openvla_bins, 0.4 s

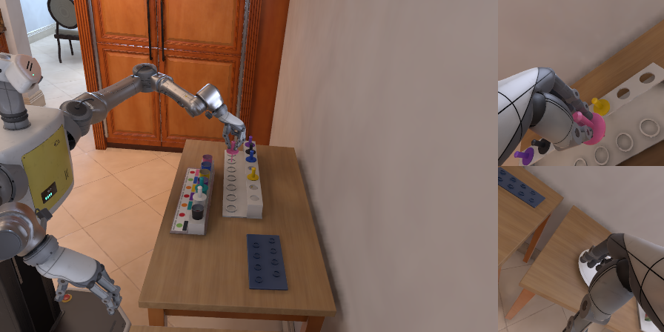R -355 288 779, -10 85 52, 99 11 0, 104, tips 9 -10 133, 25 112 135, 7 113 135, -11 113 131. L -64 -83 1469, -9 85 52, -100 -6 -7, 7, tips 16 -35 134, 26 -58 136, 6 -57 135, -11 -45 62. Base. Camera 908, 10 -85 -52

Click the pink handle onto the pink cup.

128 128 128 128 128 128 255 128 128 128 128 128 128 128 128 128 128 128 128 73 102 165 129 130 130 0 128 128 128 128 128 128 128 128 128 127 127 127 128 128 128
